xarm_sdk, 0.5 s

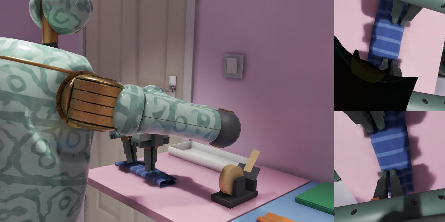R 417 -42 39, 0 0 -100, 100 -6 0, 7. L 423 59 41, -1 -32 -95, -100 5 0, 8. Base. Camera -295 -891 414, 66 73 -18, 74 -67 3
right.set_servo_cartesian([417.2, -41.9, 39.2, -179.8, 0.2, 86.4])
right.set_gripper_position(55)
left.set_servo_cartesian([422.5, 58.9, 41.2, -179.8, -18.9, -92.8])
left.set_gripper_position(58)
base.move(0.0, 0.0, 0.0)

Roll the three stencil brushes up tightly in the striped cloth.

right.set_servo_cartesian([430.6, -42.8, 27.0, -179.8, 0.2, 86.4])
right.set_gripper_position(66)
left.set_servo_cartesian([436.1, 58.6, 28.9, -179.8, -18.9, -92.8])
left.set_gripper_position(68)
base.move(0.0, -0.1, 0.0)
